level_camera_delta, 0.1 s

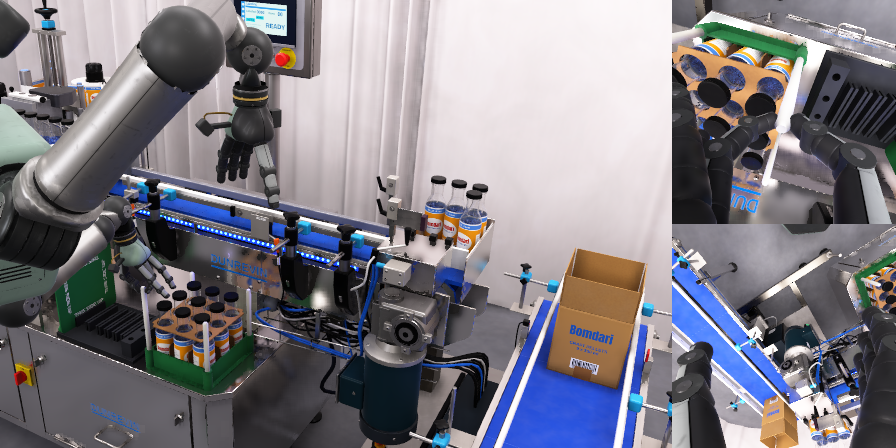R -134 417 1100, 0 100 1, -59 -1 81, 126, tips 0 -75 145, 23 74 147, 0 74 147, -23 74 147. L -483 890 1544, 19 98 7, -94 16 31, 7, tips 0 13 144, 23 -86 142, 0 -12 146, -23 -78 145. Base. Camera 1146, 2 40 91, 100 -4 0

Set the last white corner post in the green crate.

R500500500500500500500 L500504500500500500493t500477488i500497498m500533479r500500500 B500500500
